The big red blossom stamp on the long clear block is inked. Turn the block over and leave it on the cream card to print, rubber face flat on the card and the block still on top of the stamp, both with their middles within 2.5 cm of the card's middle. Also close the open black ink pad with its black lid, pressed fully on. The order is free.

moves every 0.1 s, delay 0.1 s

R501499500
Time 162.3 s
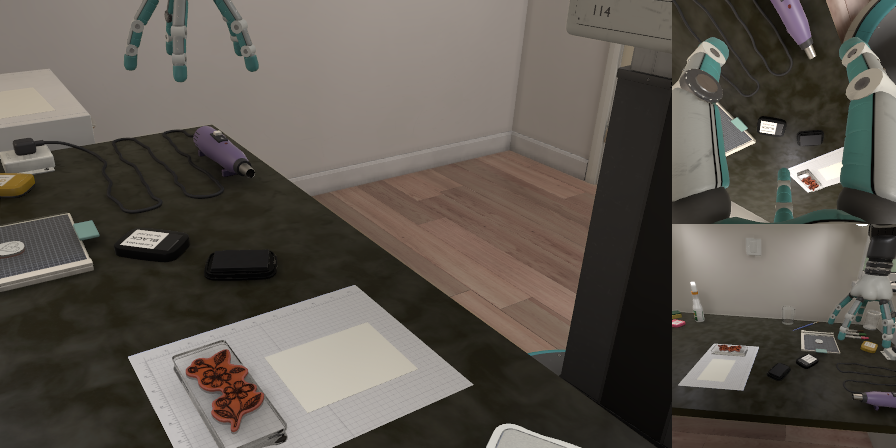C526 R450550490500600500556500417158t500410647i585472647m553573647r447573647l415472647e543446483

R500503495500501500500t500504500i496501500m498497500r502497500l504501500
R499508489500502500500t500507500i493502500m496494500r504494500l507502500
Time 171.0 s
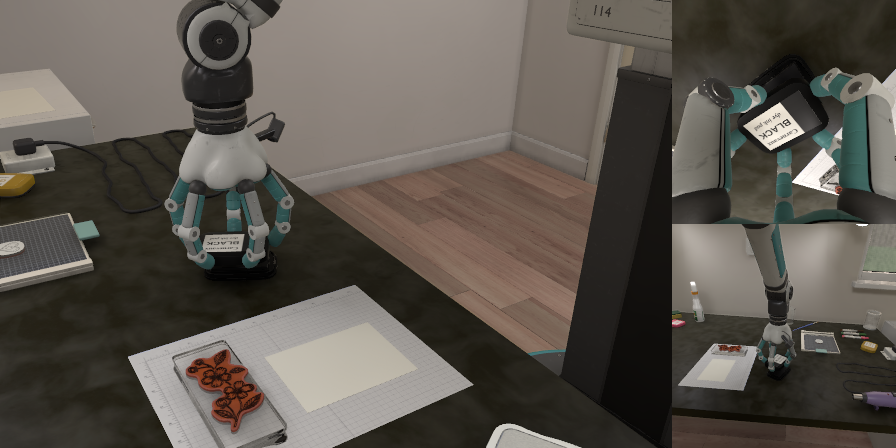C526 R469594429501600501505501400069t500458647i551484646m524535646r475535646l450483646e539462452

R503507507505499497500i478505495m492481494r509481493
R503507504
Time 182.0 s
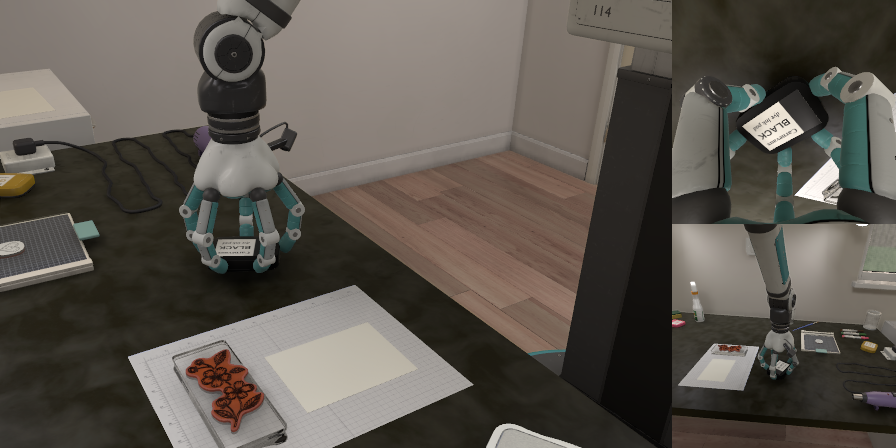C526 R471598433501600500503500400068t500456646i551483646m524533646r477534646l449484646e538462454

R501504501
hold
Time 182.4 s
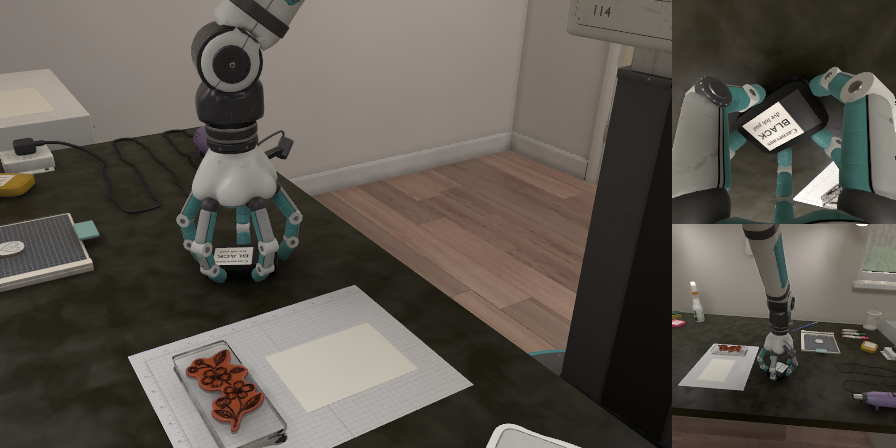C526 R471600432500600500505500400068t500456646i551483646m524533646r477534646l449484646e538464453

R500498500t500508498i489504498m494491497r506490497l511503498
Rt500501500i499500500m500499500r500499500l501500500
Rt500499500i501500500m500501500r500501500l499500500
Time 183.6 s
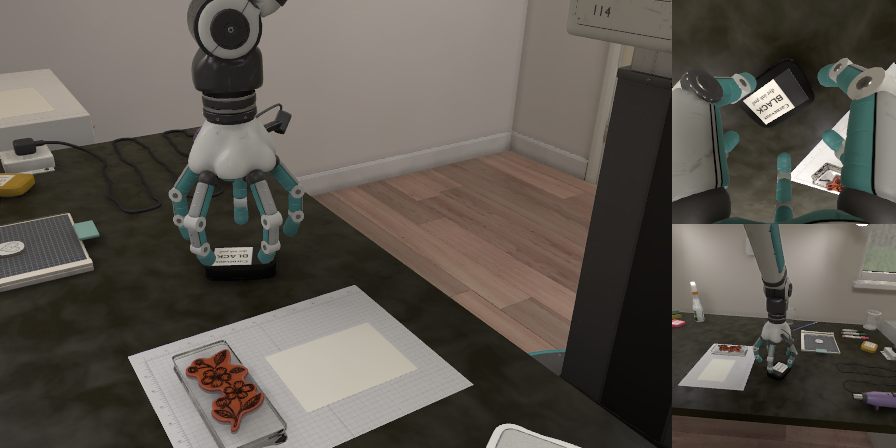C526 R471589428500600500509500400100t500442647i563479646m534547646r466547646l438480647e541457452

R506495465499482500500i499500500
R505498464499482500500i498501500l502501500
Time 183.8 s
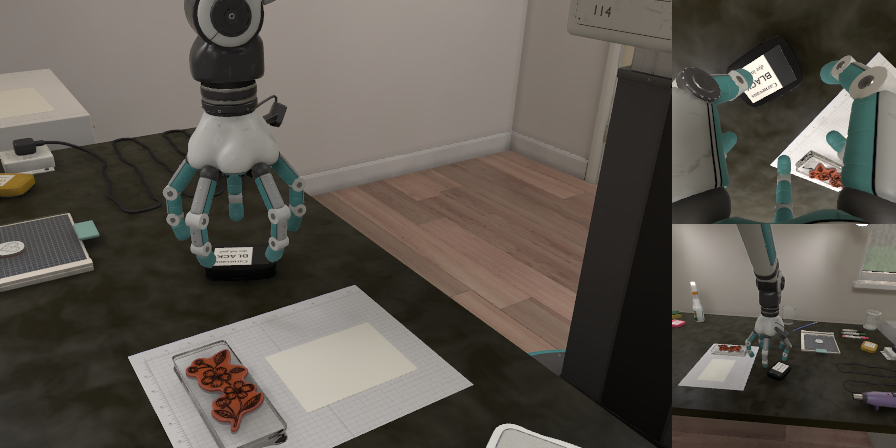C526 R472586421500600499521499402107t500439647i565479646m536549646r464550646l436479647e543456449

R506499464499482500500i497501500l503501500
R506500464499482501500i497501500l503501500
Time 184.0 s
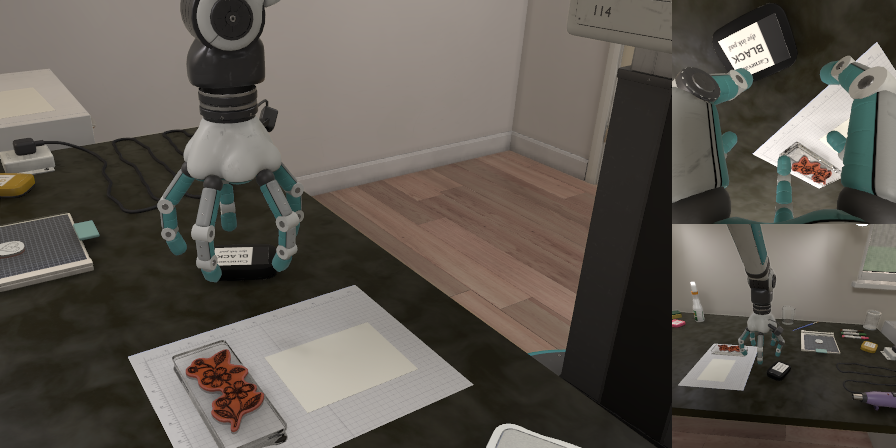C526 R473586413500600499534499406107t500438647i564479646m536550646r464550646l437480646e544457445

R506500465499482501500i497501500l503501500
R506500465499482500500i497501500
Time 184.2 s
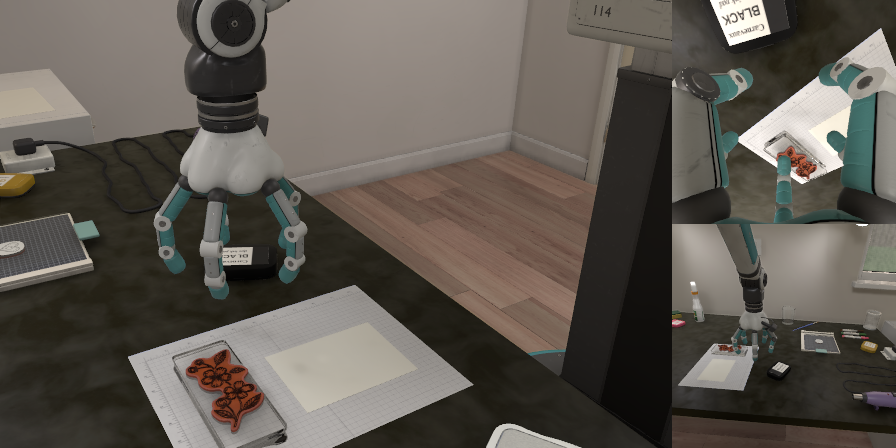C526 R474586405500600498546498411107t500438647i562480646m536550646r464550646l438480646e545459441

R506500465498482500500
R506501464498482500500l501500500
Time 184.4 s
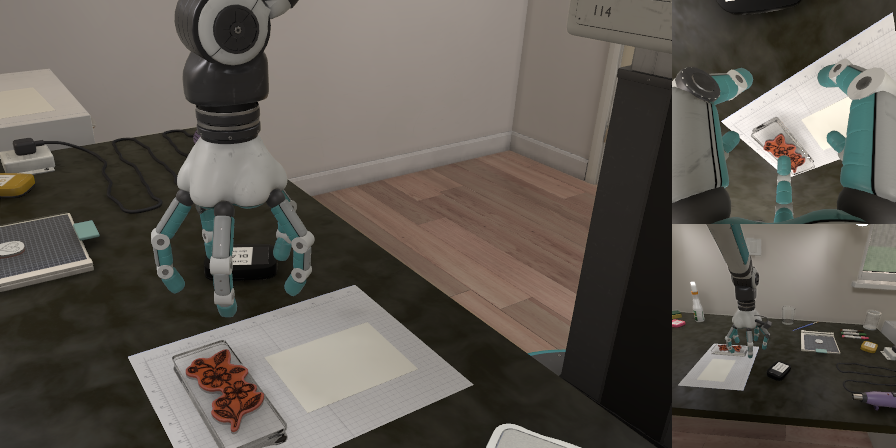C526 R475586397500600498558498418107t500438647i561480646m536550646r464550646l440481646e546461438

R506501464499482500500
R506502465499482500500
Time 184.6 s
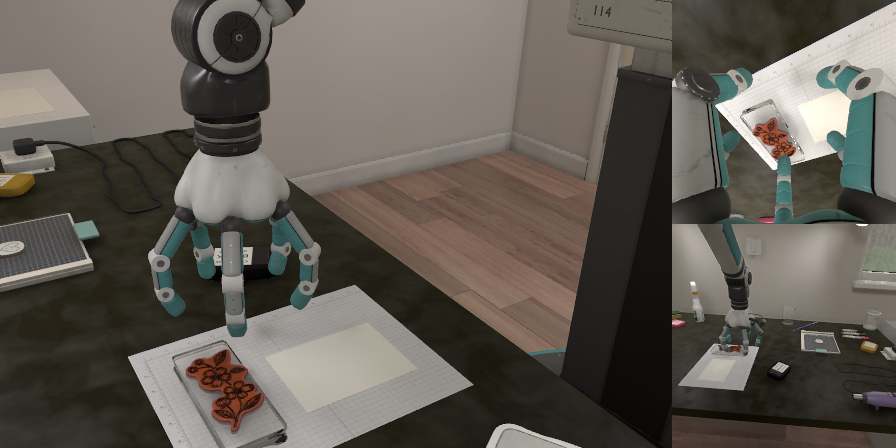C526 R477587389501600497568497427107t500438647i560481646m536550646r464550646l440481646e546463434

R505502465499482500500
R505503465498482500500
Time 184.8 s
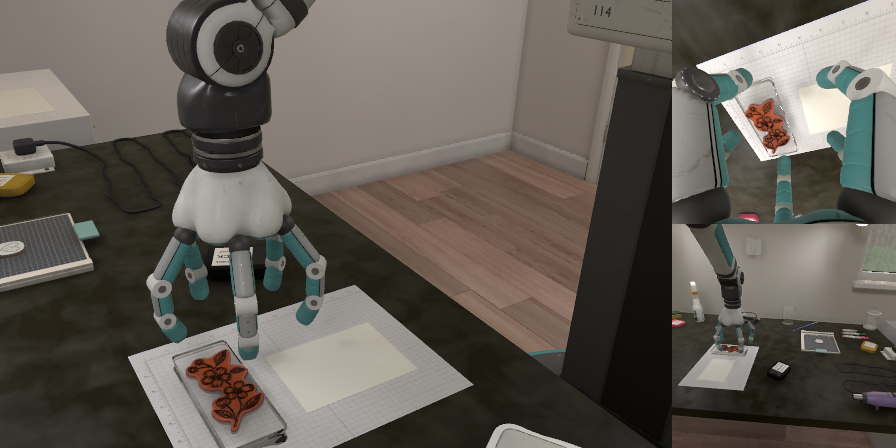C526 R478587381501600497578497437107t500438647i560481646m536550646r464550646l440481646e547467431

R506507465499484500500
R506509466499487499500
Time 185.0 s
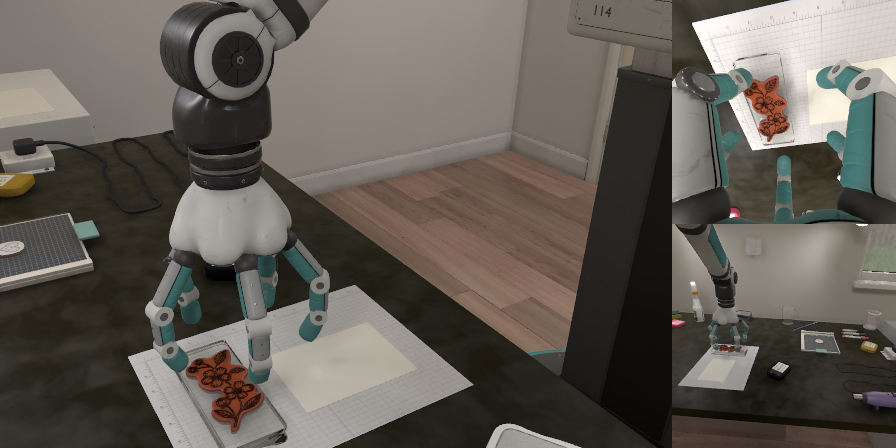C526 R479588374502600496585496448107t500438647i560481646m536550646r464550646l440481646e548472427

R504511474499492500500
R503510484499496500500
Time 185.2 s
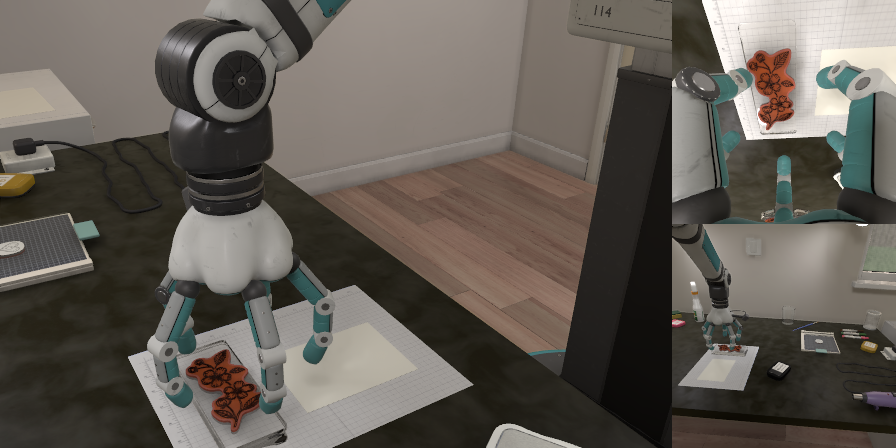C526 R480590366503600496590496457107t500438647i560481646m536550646r464550646l440481646e549478424

R502506493
hold
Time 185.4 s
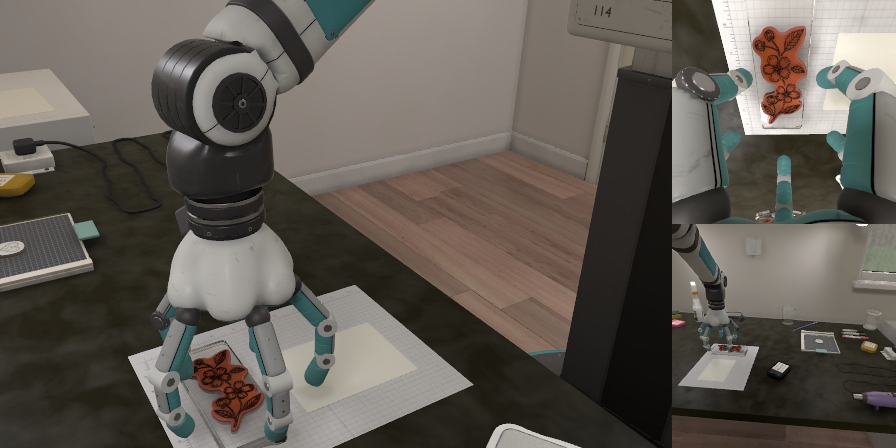C526 R481593362503600496592496460107t500438647i560481646m536550646r464550646l440481646e549483422

hold
hold
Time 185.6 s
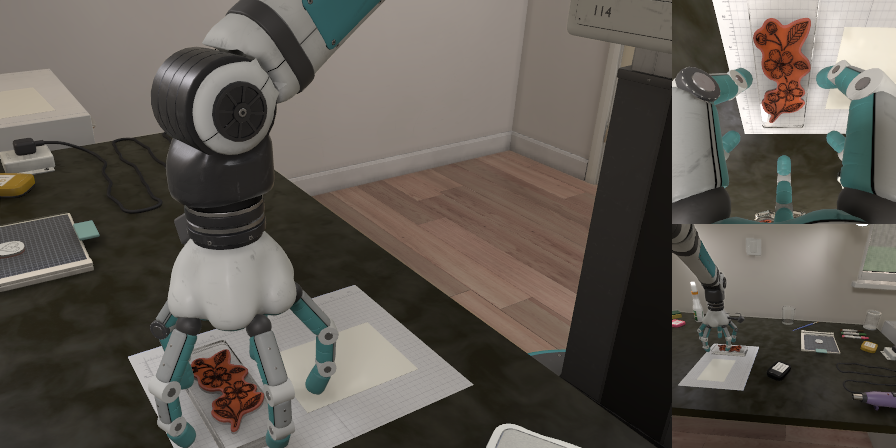C526 R481594361503600496592495461107t500438647i560481646m536550646r464550646l440481646e549484422

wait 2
R499499502
hold
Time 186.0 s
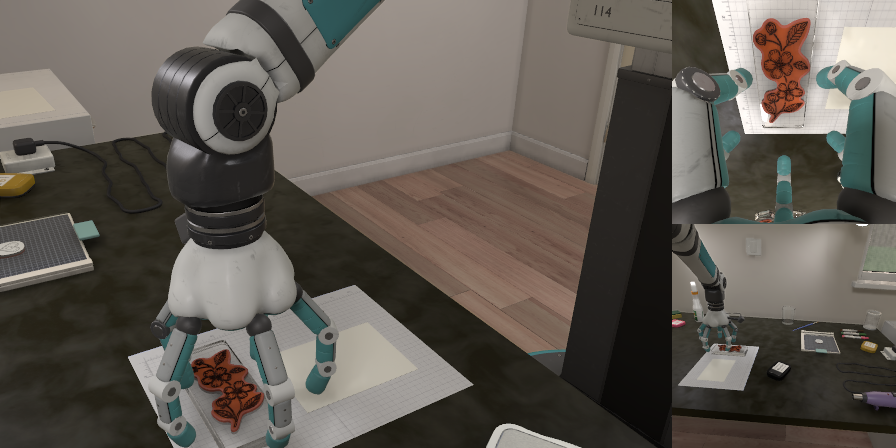C526 R481594361503600496592495460107t500438647i560481646m536550646r464550646l440481646e549484422

R500499502
hold
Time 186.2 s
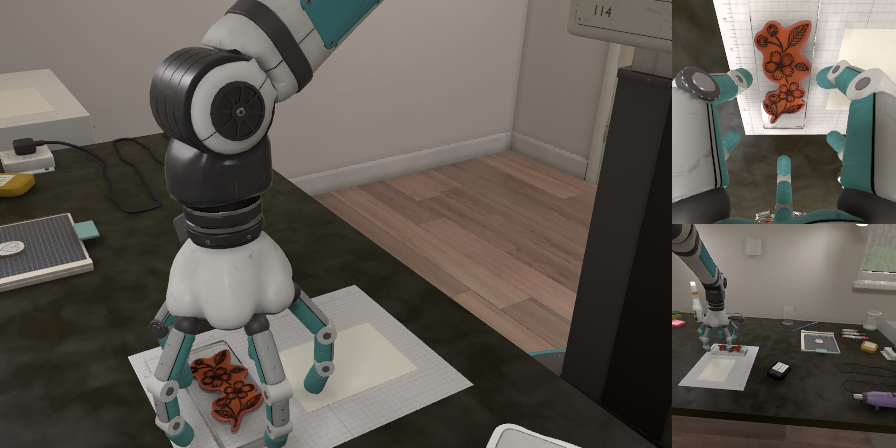C526 R480594361503600496592495460107t500438647i560481646m536550646r464550646l440481646e549485422

hold
Rt500489500i508497500m494491500r494508500l511504500
Rt500491500i510497499l512504500
Rt500479496i514495498m494491500r491512498l511504500
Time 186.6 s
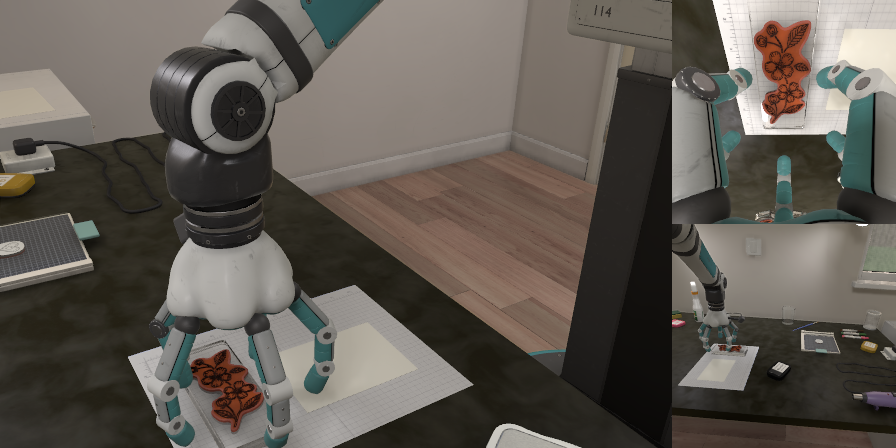C526 R480594361503600496592495460109t500436647i561480646m535548646r463552646l442481647e549484422

Rt500478494i514495497m494492500r491512497l510503500
Rt500478493i514496497m495493500r491512497l509503500
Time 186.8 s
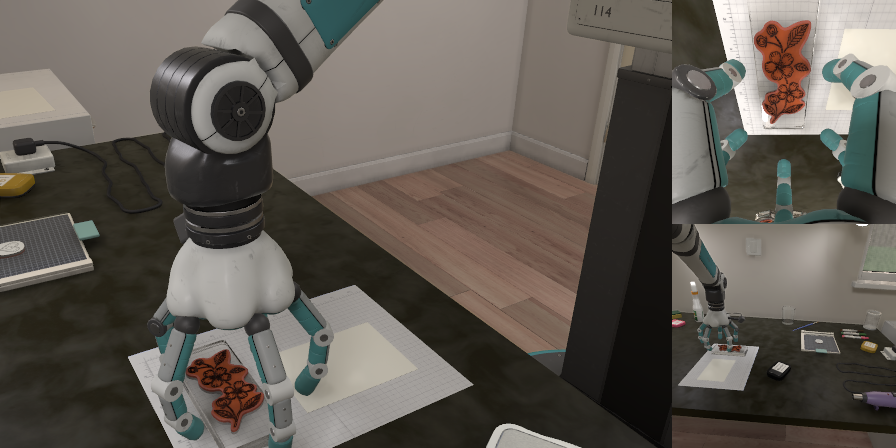C526 R480594361503600496592495460116t500427646i569478646m530542646r458558646l451484647e549484422

Rt500484494i514496496r492511496
Rt500489496i513496495r492511495
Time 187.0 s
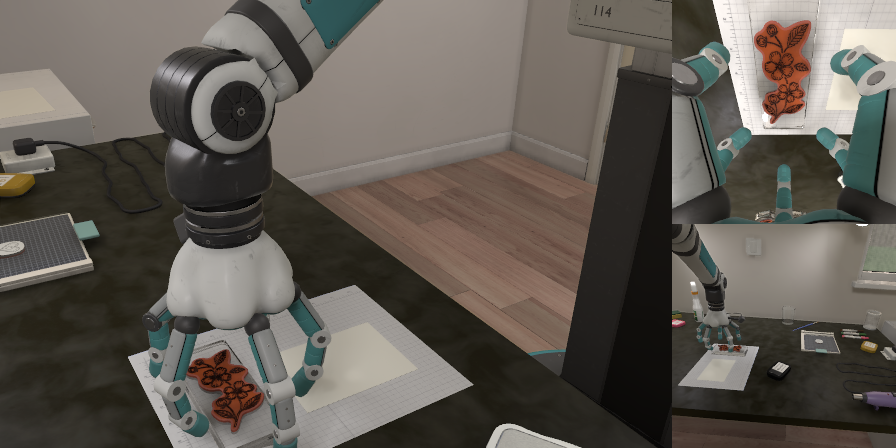C526 R480594361503600496592495460129t500410642i577475644m527538646r452566644l456486647e549484422

Rt500492497i513495494r492511494l501500500
Rt500494498i511496495r493510495
